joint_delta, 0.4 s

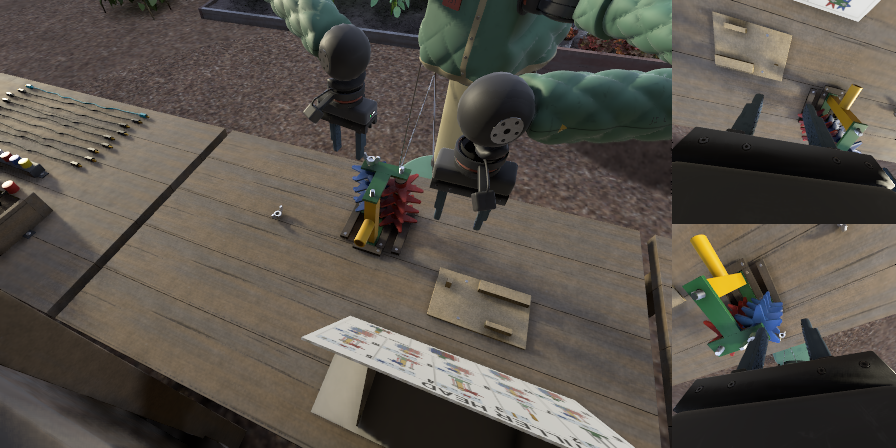R joints 106 16 -102 93 -76 81 -117, 760 119 197, 0 0 -100, 21 -98 0, 47. L joints 101 60 -94 100 96 -94 63, 783 403 222, 0 0 -100, 38 -92 0, 56. Torso joints 592. Camera 1178 544 698, -40 -47 -79, -71 70 -6

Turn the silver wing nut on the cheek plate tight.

R497494513535492503440499 L499500500499500501498500
